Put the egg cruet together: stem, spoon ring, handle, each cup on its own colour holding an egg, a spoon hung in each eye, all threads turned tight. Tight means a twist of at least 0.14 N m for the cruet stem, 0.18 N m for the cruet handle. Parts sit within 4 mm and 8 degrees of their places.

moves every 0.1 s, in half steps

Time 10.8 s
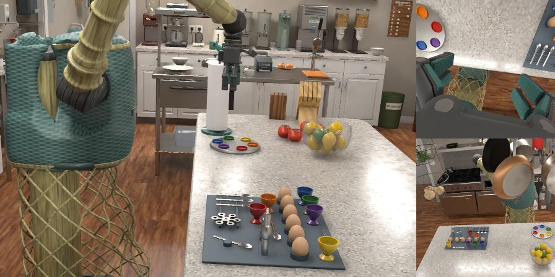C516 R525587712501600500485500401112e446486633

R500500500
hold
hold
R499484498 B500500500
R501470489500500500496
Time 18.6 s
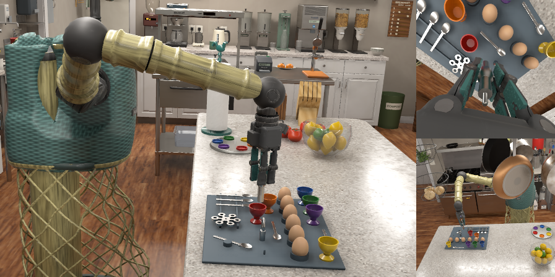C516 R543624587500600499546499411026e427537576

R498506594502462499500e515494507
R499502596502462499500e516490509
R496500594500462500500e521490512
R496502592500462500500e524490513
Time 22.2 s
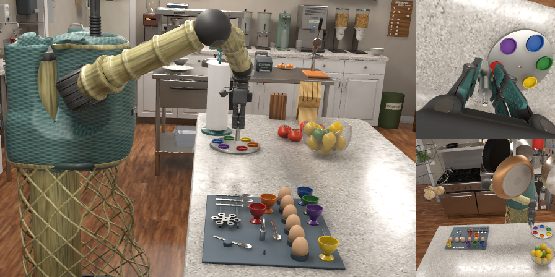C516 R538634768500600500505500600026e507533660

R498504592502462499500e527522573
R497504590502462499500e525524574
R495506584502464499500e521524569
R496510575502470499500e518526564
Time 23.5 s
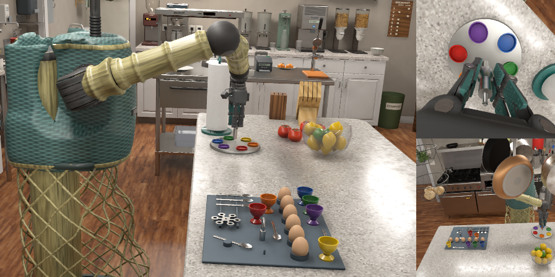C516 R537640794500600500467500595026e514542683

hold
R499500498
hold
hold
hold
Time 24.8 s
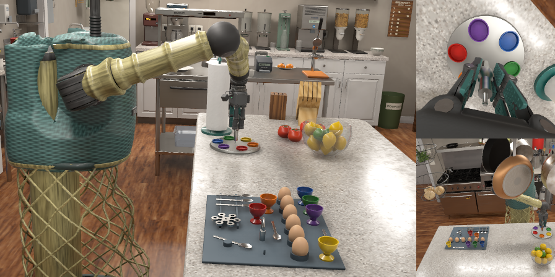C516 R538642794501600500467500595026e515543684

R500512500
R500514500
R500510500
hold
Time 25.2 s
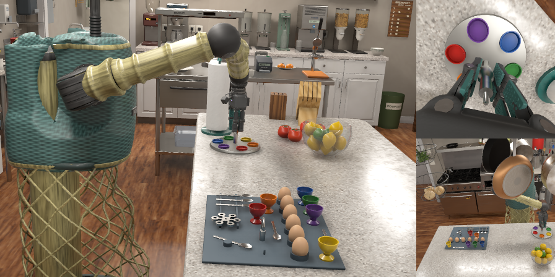C516 R538645794500600500467500595026e515544684

hold
R500498500500544500500e496488508
R500498500498590501500
R500498500498610501500e482458523
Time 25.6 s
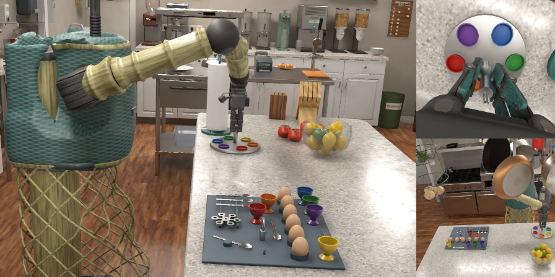C516 R538645794500600501509499600025e514541686

R500498500498610501500
R501498497498610501500e479454531
R501498497497608499500
R501498497496608499500e473450539
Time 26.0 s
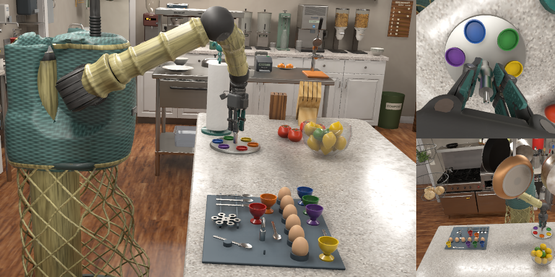C516 R538645794500600501579499561025e510531691

R501498497496610501500
R501498497496610501500
R501498497496610501500e466450550
R501498497496610501500
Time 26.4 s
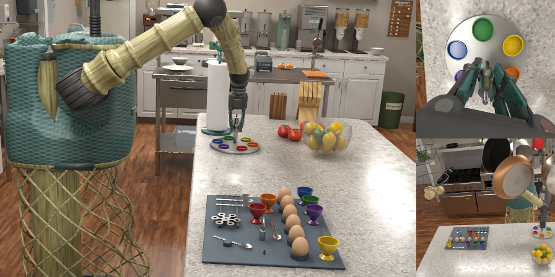C516 R538645794500600501599500484025e503521700

R501498497496610501500e460454556
R501498497496610499500
R501498497496608499500e456458562
R501498497496600499500
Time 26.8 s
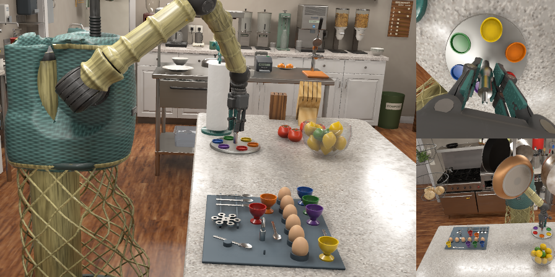C516 R538645794499600501557501418025e495511712

R501498496497596499500e461468553
R501498496497592499500e476482534
R501498497496590499500e490494514
R501498497496590501500e498500505
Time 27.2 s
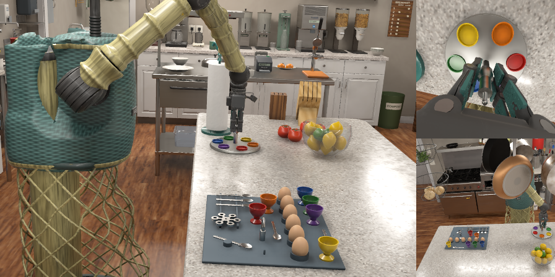C516 R538645794500600501491501400025e490508718

R501498497498590501500e499500504
R501498497498592501500e499498503
R501498497498592501500e499498503
R501498497498590501500e505504496
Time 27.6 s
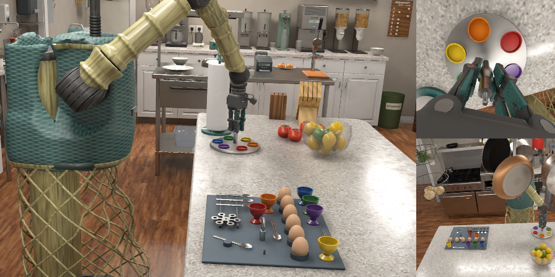C516 R538645794500600501430501428025e489507719

R501498497498590501500e506506494
R501498497498590501500e503504497
R501498497499584503500e505504496
R501498497499552503500e506504494
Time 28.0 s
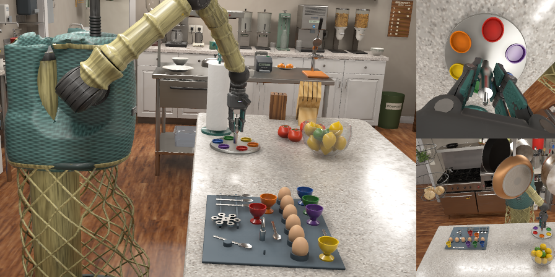C516 R538645794501600501402501483025e490508718

hold
hold
hold
R501498497498454501511e523518469
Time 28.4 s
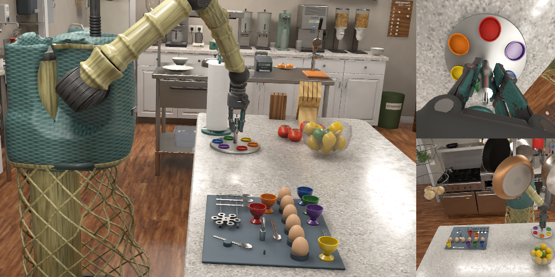C516 R538645794501600501402501482025e490508717

R501498497498408501500
R501500497501390502500e548544437
R500500500501390502500e548550437
R499500503500388500500
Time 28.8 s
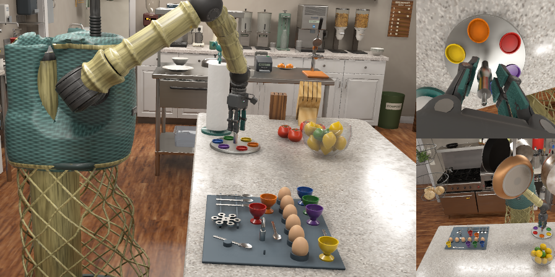C516 R538645794500600500445500416036e500516705

R499500503500390500500e538550451
R498500501500390500500
R500500500500390500500e534554457
R498500501500390500500
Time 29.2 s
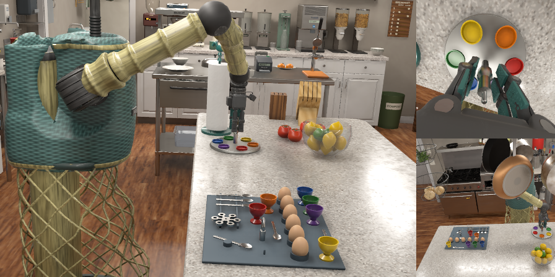C516 R538645794500600500525500403036e507527695

R498502501500392500500e528552465
R498500501500392500500
R500500500500390500500e524548471
R500500500500390500500
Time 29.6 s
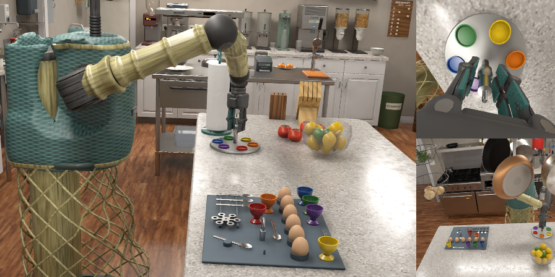C516 R538645794500600500588500453036e513537688

R498502501500390500500e519548476
R499500503500394500500
R500500500500396500500e514540480
R500498500502396499500
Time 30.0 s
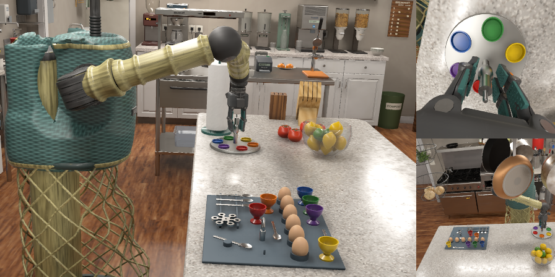C516 R538645794500600499595500531036e516547683

R498502501503394501500e511538483
R500500500500394500500e511538488
R500502500500396500500
R501500502500396500500e509532490
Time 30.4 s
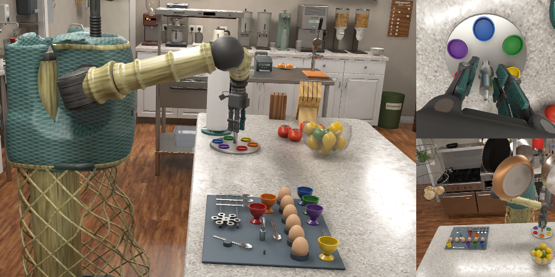C516 R538645794500600500546500589036e518554680

R499500503500394500500
R500500500502394499500e507530489
R500500500502396499500e507532489
R500498500500396500500e506530494
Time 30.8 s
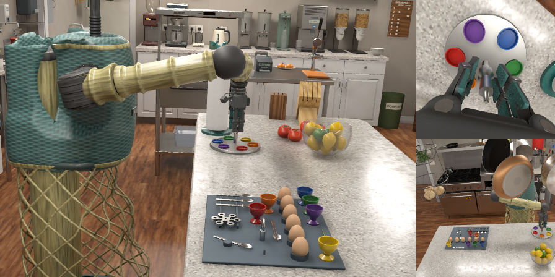C516 R538645794500600500469500595036e520561678

R500500500500396500500e506528492
R498500501500434500464
R498500501500516500500
R500500500500580500500e496480508
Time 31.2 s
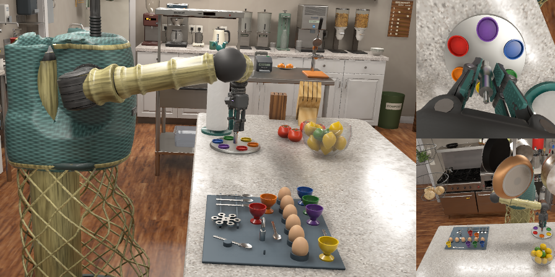C516 R538645794500600500443500582026e521563678

R500500500500602500500e496478506
R500500500500606500500e494474508
R500500500498606501500e493470511
R500500500498604501500e493472511
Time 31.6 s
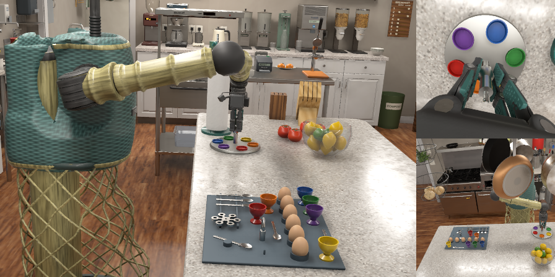C516 R538645794500600501527499596025e519558679

R500500500498604501500e493470511
R500500500498604501500e492468513
R500500500498604501500e491466516
R500500500498604501500e489464517
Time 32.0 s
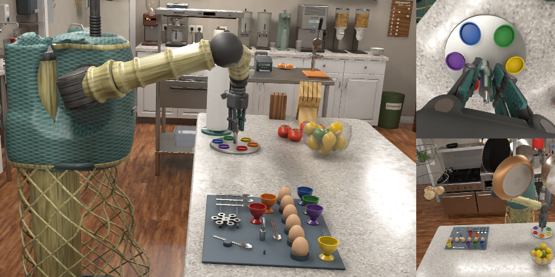C516 R538645794501600501587499549025e518551681

R500500500496604501500e489466518
R500500500496604501500
R499500498499604503500e486462522
R499500498498608501500e486462520
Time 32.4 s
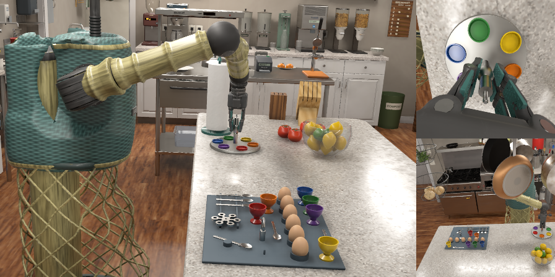C516 R538645794501600500596500473025e515543685

R499500498498610501500
R499500498499610503500e482456527
R499500498498610501500e480458528
R499500498498610501500
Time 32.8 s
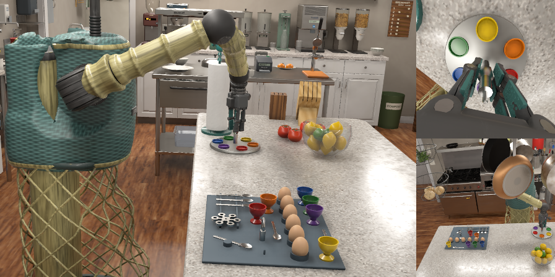C516 R538645794500600501545500411025e511533690

R499500498497610503500e474454536
R499500498497608503500e473454539
R499500498498608501500e470452542
R499500498497610499500
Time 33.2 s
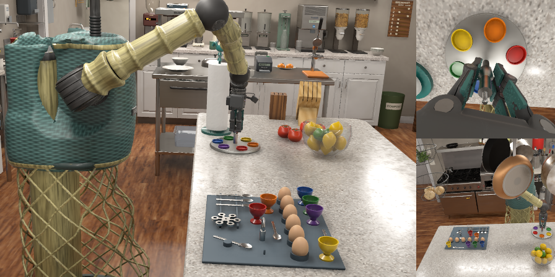C516 R538645794500600501466501406025e505523698

R499500498496610501500e461450553
R501500497496608501500e461456553
R501500497496608499500e458456561
R501500497496608499500
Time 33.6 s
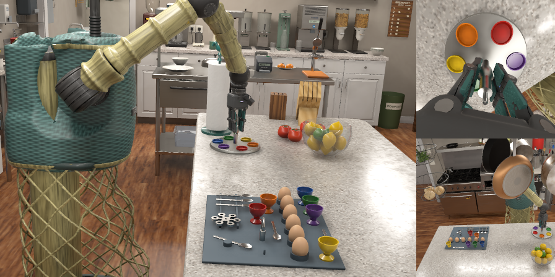C516 R538645794500600502408501461025e497513709

R501498497496602501500e455462566
R501498497496596501500e466474548
R501498497496576501500e483490525
R501498497498538501500
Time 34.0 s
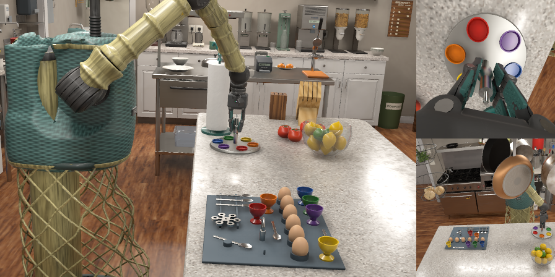C516 R538645794500600501403500523025e489507718

R501498497498510501500
hold
hold
R501498497498452501511e524516471
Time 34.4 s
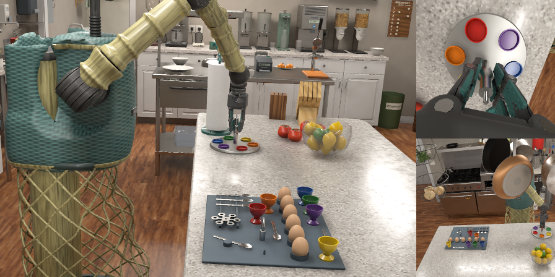C516 R538645794500600501402500520026e489507719

R501498497498408501500
R501500497500392500500e548542437
R498502501500390500500
R499500503500390500500e546550442
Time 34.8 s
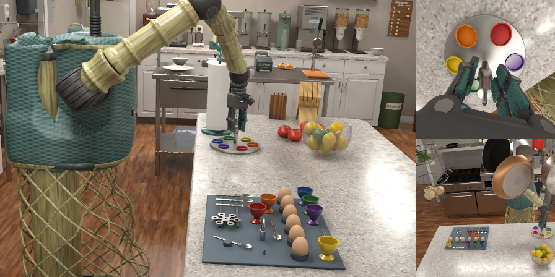C516 R538645794500600500418500443036e498515707

R499500503500392500500
R500500500501392502500e538552451
R498500501501392502500e534554452
R500500500502392499500
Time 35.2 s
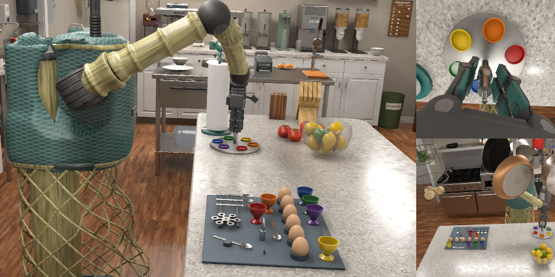C516 R538645794499600500486500401036e507526696

R500502500502390499500e528550463
R499500503500392500500e529552467
R498500501500392500500
R500500500500392500500e521546474
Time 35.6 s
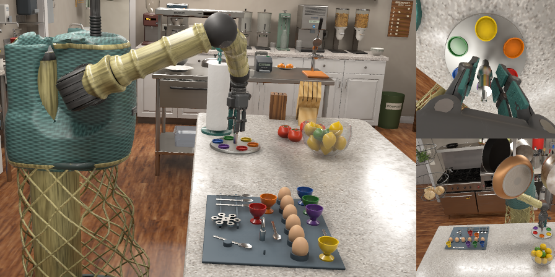C516 R538645794500600500563500422036e512536688

R498500501500390500500
R500500500502392499500e518546477
R501500502502392499500
R498502501500392500500e514540485
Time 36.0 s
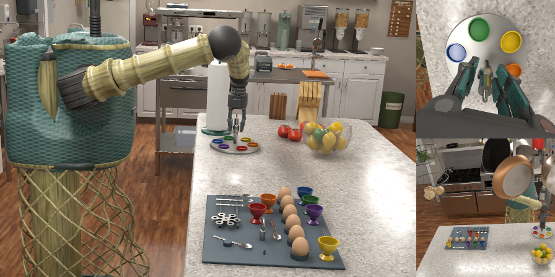C516 R538645794500600500600500492036e516546683

R500500500500396500500
R501500502500398500500e512538485
R500500500500396500500
R498500501500396500500e509532489
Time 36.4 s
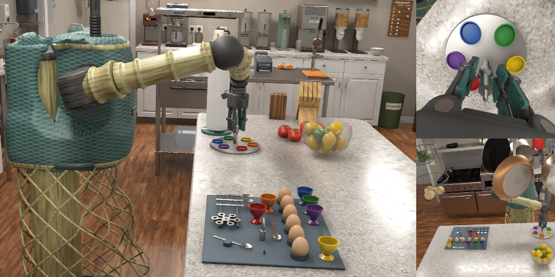C516 R538645794500600499576500565036e518553681

R498500501502398499500
R498500501502396499500e507530489
R500500500500398500500e508532491
R500500500500398500500e507530496
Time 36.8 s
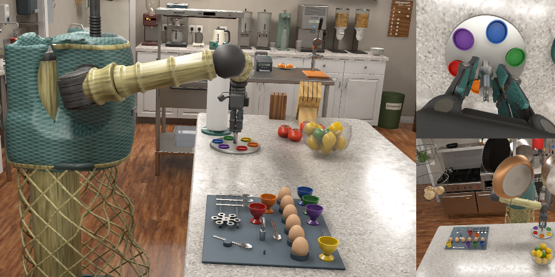C516 R538644794500600500509500600036e520560678

R501500502500396500500e506526492
R498500501500396500500
R500500500502396499500e504524494
R500500500502434499464
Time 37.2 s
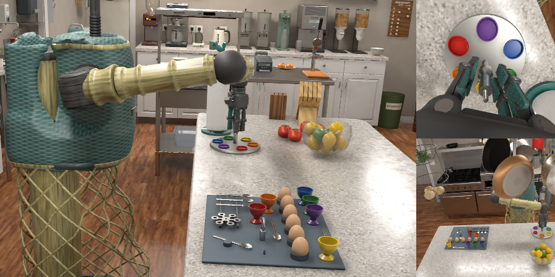C516 R538645794500600500438500579036e521565677

R500502500500518500500e500500500
R500498500498580501500e497482503
R500500500498602501500e496476506
R500500500498606501500e494472508
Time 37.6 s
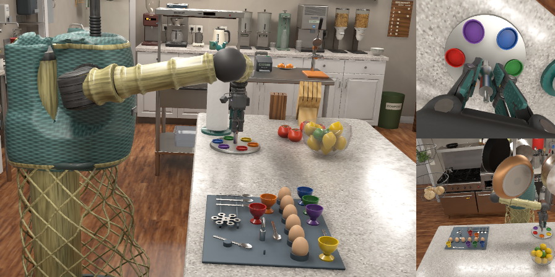C516 R538645794500600501490500600025e521563677

R500500500498606501500e494472508
R500500500498604501500e493470511
R500500500498604501500e493470511
R500500500498602501500e494472513
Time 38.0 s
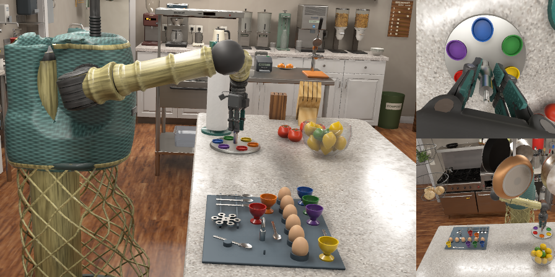C516 R538645794500600501563499578025e519557679

R500500500498604501500e492468513
R500500500496604501500e491468516
R500500500496604501500e491468516
R500500500498604501500
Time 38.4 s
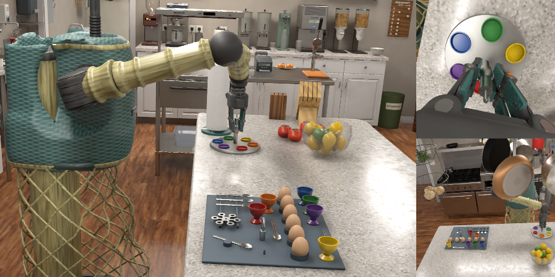C516 R538645794501600500599499511025e517550682

R500500500499606503500e489464517
R500500500499606503500e489468517
R500500500498606501500e486462520
R499500498498608501500e484460522
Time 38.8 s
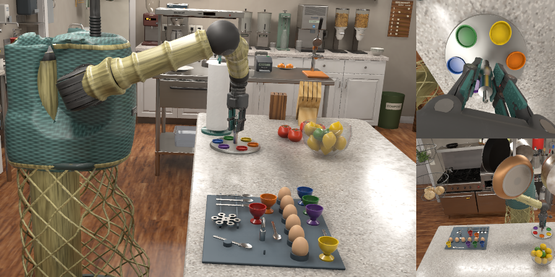C516 R538645794500600500577500436025e514542685

R499500498498608501500
R499500498499608503500e480456528
R499500498499610503500e479458531
R499500498498610501500e476454534
